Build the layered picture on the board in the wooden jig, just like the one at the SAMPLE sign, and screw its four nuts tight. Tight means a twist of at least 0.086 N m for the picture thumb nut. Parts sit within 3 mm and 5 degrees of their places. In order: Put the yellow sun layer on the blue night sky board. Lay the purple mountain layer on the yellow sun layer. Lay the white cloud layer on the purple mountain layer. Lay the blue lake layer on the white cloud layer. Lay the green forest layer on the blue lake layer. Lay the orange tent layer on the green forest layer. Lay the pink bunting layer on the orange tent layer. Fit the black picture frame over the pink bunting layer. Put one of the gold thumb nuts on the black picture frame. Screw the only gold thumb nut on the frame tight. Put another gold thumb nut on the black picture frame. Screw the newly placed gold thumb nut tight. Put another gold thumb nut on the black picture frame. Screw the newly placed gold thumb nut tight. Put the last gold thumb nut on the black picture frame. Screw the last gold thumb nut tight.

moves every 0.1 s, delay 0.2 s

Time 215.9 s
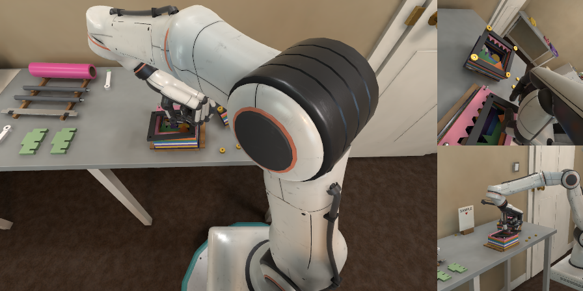C555 R481617352500599486600500502009t524545654i525589657m509561598r485560585l469557577e518534282 E500554

R501486500500499500500m499500503r500498505l501500503
R499485501501493501500r500500503l501500503
R496489502501487502500m500500501r500500502
R496493503501485502500l500500502
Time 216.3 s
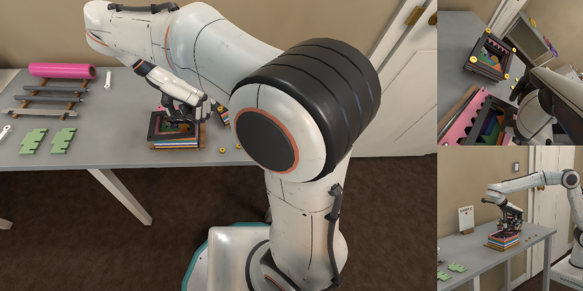C555 R480613353500599487600501507009t524545654i525589657m509561605r486557593l470555583e519534281 E500554

R496496504502484502500
R495497504502483503500
R495497503501484503500
R496497503501484503500
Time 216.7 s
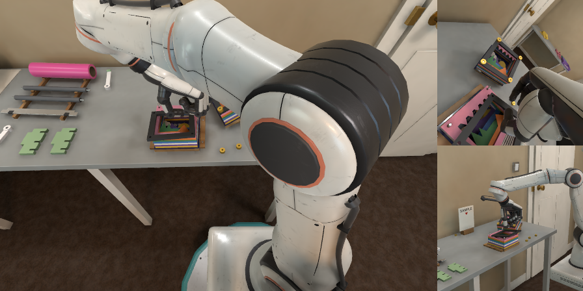C555 R478611355500599488595504531009t524545654i525589657m509561605r486557594l470555584e522532277 E500554

R496497504501483503500
R496497504501483503500
R496498504501483503500
R496498504501484503500
